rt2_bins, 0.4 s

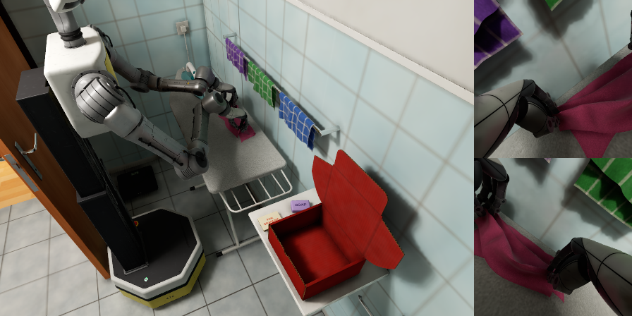R 600 16 59, 3 0 -100, 100 -1 3, 0, tips 19 51 130, 24 64 134, 6 63 134, -11 62 131. L 641 226 58, 6 0 -100, -100 6 -6, 0, tips 18 -46 132, 24 -62 135, 6 -60 133, -11 -59 131. Base. Camera 183 -1079 999, 24 67 -70, 92 -39 -6

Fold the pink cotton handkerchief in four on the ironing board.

0 123 127 157 128 119 128 255 128 128 128 128 127 128 128 128 128 128 127 128 115 128 157 127 119 131 255 128 127 127 128 128 128 128 129 128 128 129 128 128 128 128
